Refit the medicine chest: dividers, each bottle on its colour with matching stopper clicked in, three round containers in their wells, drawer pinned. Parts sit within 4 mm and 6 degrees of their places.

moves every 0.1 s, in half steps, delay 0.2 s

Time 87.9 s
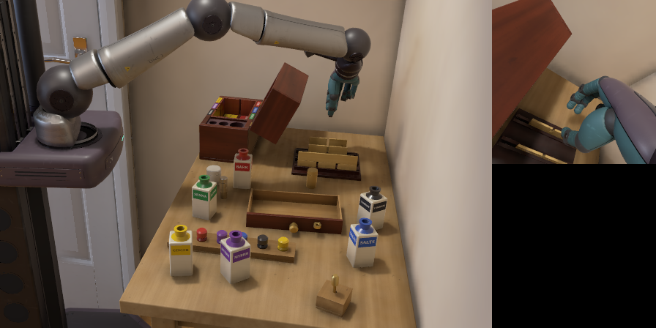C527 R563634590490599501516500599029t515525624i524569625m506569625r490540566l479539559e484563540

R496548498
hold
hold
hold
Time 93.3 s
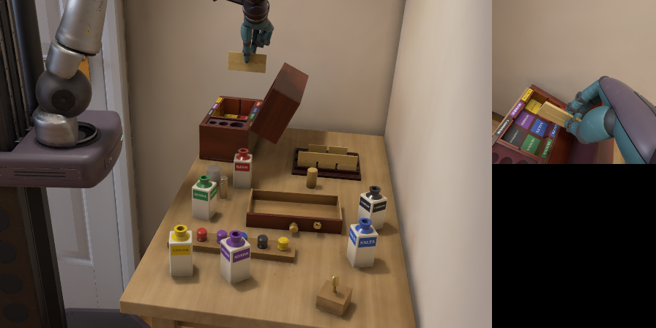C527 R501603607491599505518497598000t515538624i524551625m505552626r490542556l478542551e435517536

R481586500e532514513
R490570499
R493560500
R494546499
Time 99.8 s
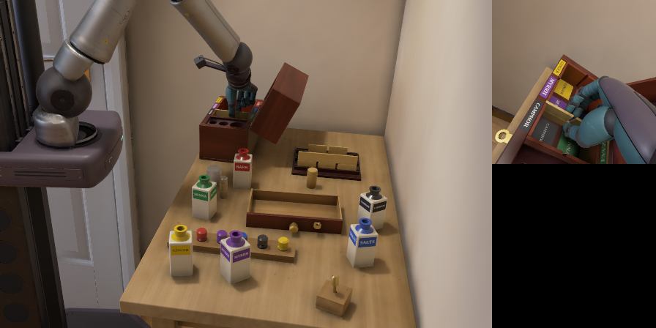C527 R496640608492600505521497598023t515528624i523566625m506566625r490540566l478539560e452527539

R501424497
R506410494
R512396492
R523386488499500498500
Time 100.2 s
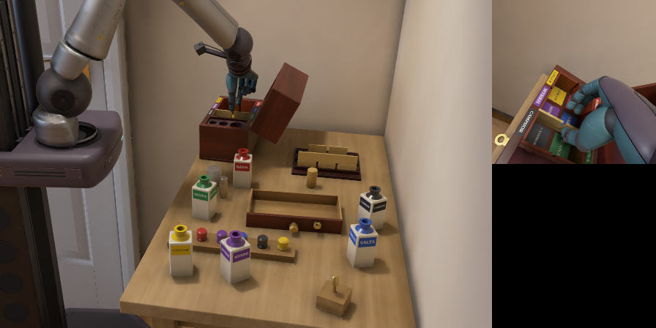C527 R497629608492600505521497598029t514525624i523569625m506569625r490540566l478539560e444522538

R537384484499498498500
R556394476498498497500e481492500
R575408469498496497500e505504504
R592430463498496497500
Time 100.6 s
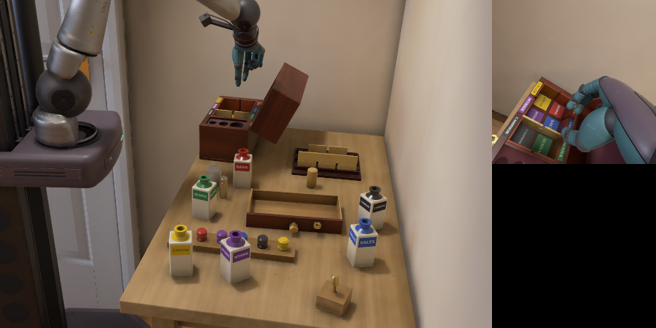C527 R503610606493600505520497598029t514525624i523569625m506569625r490540566l478539560e437518537

R604452455497496495500
R611476451497496495500
R612494448497496495500
R611512444498496497500
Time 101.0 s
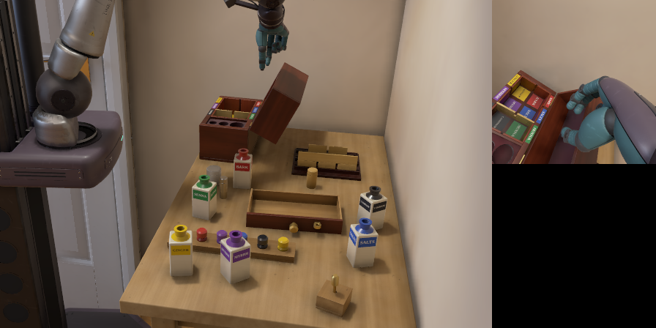C527 R520600599496600503518498598029t514525624i523569625m506569625r490540566l478539560e444522537

R607526441500496496500
R603540442500496496500
R597552443
R587568447498498497500
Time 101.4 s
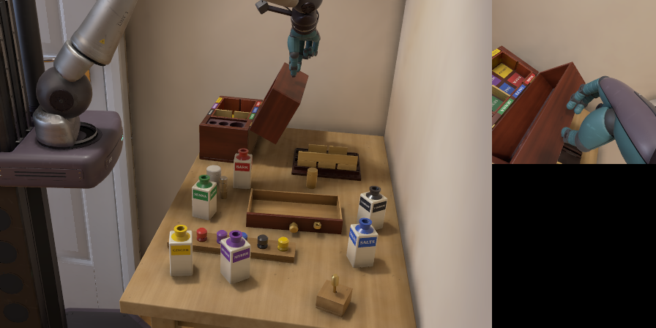C527 R540604589498600502515499599029t514525624i523569625m506569625r490540566l478539560e458531536

R578582451498498497500
R562598460
R551608468
R535614477e549566499
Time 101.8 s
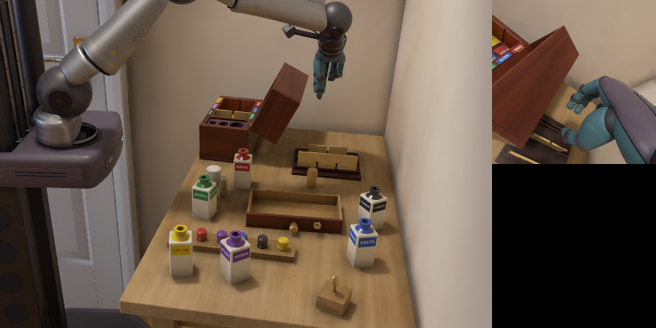C527 R554617581499600500514500599029t514525624i523569625m506569625r490540566l478539560e472543534

R524614485
R512602490499500498500
R506584494
R500552496
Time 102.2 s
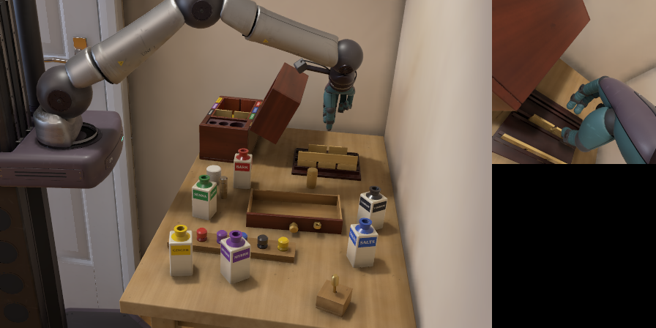C527 R560637578499600500514500599029t514525624i523569625m506569625r490540566l478539560e479554534

R498526497
hold
hold
hold
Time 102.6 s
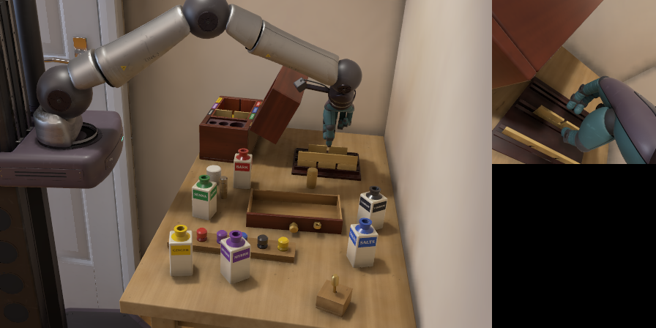C527 R560644578500600500514500599029t514525624i523569625m506569625r490540566l478539560e481557534

R499512498t501504500i500497500m500496500
R500528500t501506500i500495500m500495500
R502538499502500499500m500495500
R499538498t500504500i500495500m500494500
R498526497t500504500i500495500m500494500
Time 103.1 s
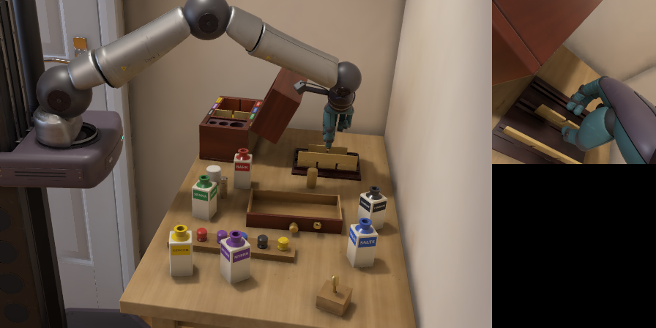C527 R560648578500600500514500599021t515529624i524565625m506565626r490540566l478539560e482559533

Rt500504500i500495500m500494500
Rt500504500i500495500m500494500
Rt500504500i500495500m500494500
Rt500504500i500495500m500494500
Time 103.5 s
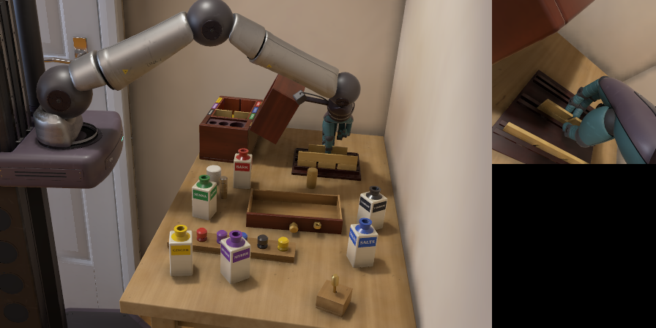C527 R561652578500600500514500599010t515534624i524560625m506558626r490540566l478539560e483561533

Rt500505500i500495500m500495500
Rt499503500i500494500m500499500
Rt500506498i499498499m499496498r500500499l501500499
Rt501512495i499496497m499493496r500500497l501500497
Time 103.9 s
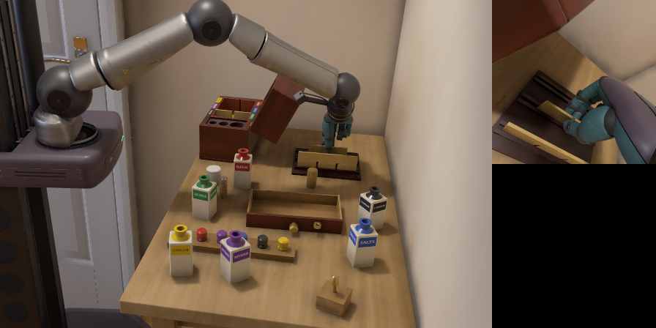C527 R561652578500600500514500599001t515537625i524554626m507553626r490540566l478539560e483561533

R499498498t502518493i498494496m499491495
R499488498t502516494r500500497
R497476499t501516494i498493497m499490495r500500497l501500498
R497468499l501500498
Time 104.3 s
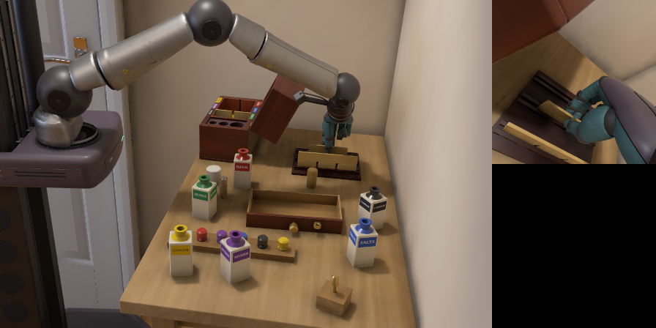C527 R561652578500600500514500599000t515539624i523553625m506553626r490540564l479539557e483560533

R496468498r500500497l500500498
R498478497r500500497l500500498
R498488497
Ri499493498r500501497l500501498
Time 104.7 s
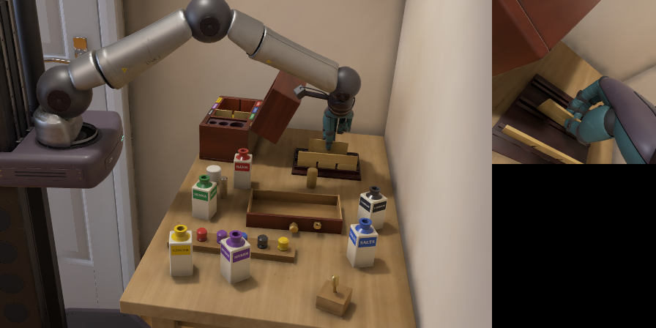C527 R560647578500600500514500599000t515539624i523553625m506552625r490540560l479539554e482558533

hold
hold
R499474498r500501499l500501499
R497446499
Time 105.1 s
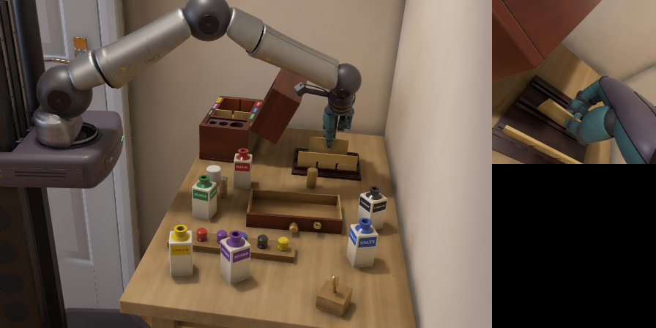C527 R560646578500600500514500599000t515539624i523553625m506552625r490541558l479540552e482558533

R497418499
R496402500r499501499l500501499
R495388503
R493380504e473460513
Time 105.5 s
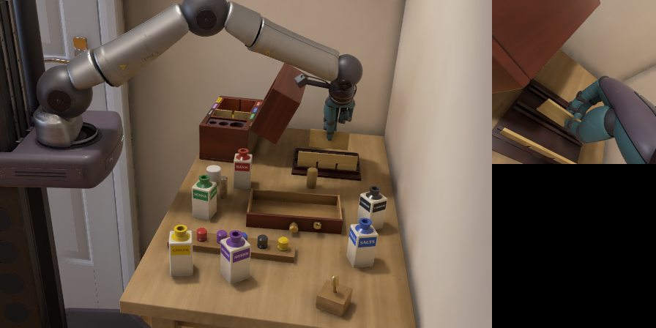C527 R560637578500600500514500599000t515539624i523553625m506552625r490542557l478541552e479553533

R490374506e472462515
R488372510e473466513
R482372516
R476376525
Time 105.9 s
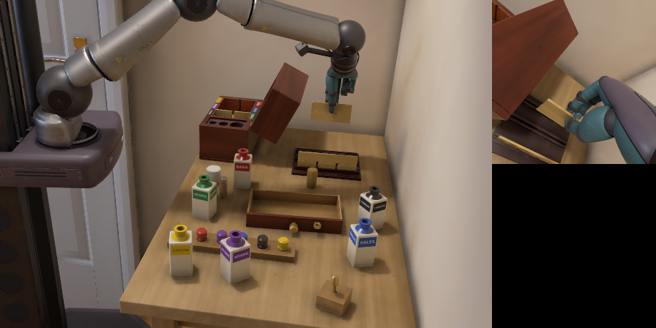C527 R560617579500600500514500599000t515539624i523553625m506552625r490542556l478542551e474546535

R464386540
R450404555499502498500
R434442571
R421478581
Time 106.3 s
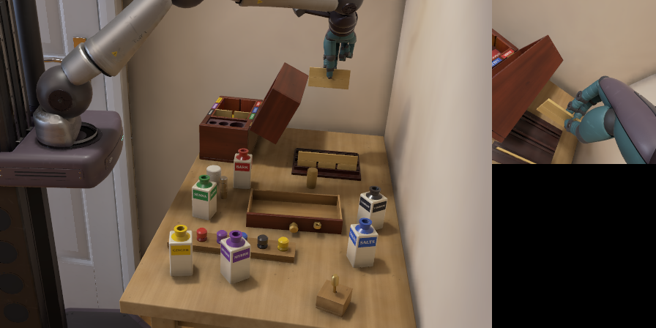C527 R555596584500600500514500599000t515539624i523553625m506552625r490542556l478542551e468539537

R409502584
R402510581
R395510574501500497500
R388508566
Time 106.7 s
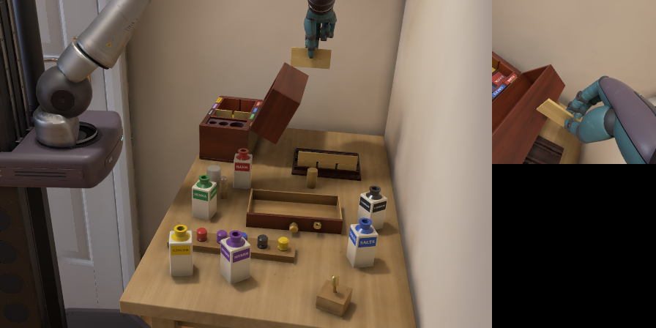C527 R542592599501600500514500599000t515539624i523553625m506552625r490542556l478542551e457530541

R384504560
R382506553
R384518548499500498500
R389536542
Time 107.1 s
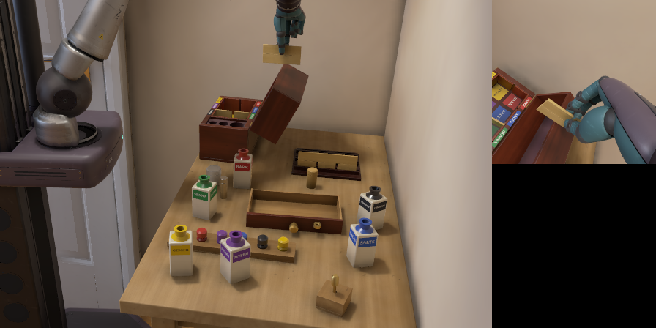C527 R520594612502600500515500599000t515539624i523553625m506552625r490542556l478542551e443522542

R404564535e458484505
R423588528e481494512
R447602517
R464604511
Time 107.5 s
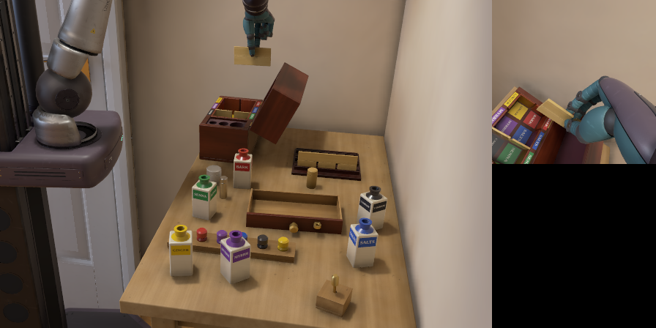C527 R505601618503600499515500599000t515539624i523553625m506552625r490542556l478542551e435519543

R479590504502500499500
R487576501
R492562498
R496554498
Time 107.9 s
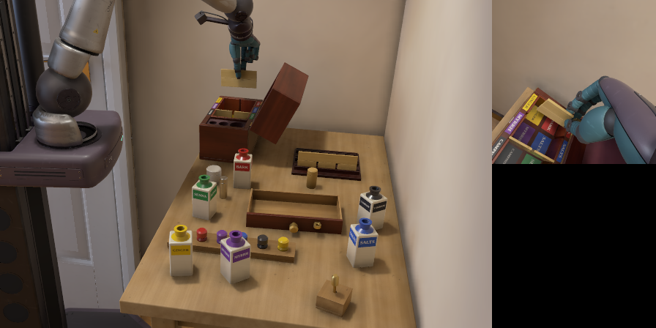C527 R499620621503600500515500599000t515539624i523553625m506552625r490542556l478542551e440521545

R497536499
hold
Rt500516494r500501499
R498498497
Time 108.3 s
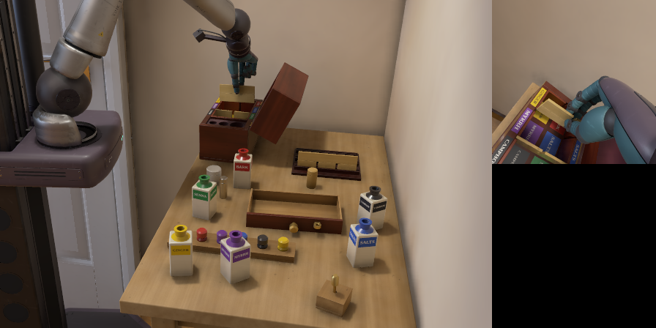C527 R498627621503600500515500599000t515539624i523553625m506552625r490542556l478542551e444523545

hold
hold
R500500496502500503500
R501502494506502506500
hold
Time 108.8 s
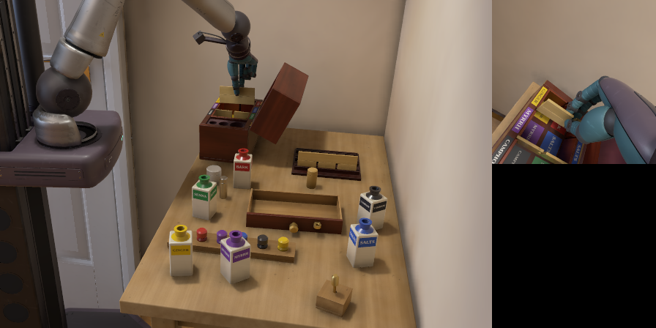C527 R498628621503600500515500599000t515539624i523553625m506552625r490543556l478542551e444523545

hold
hold
hold
hold
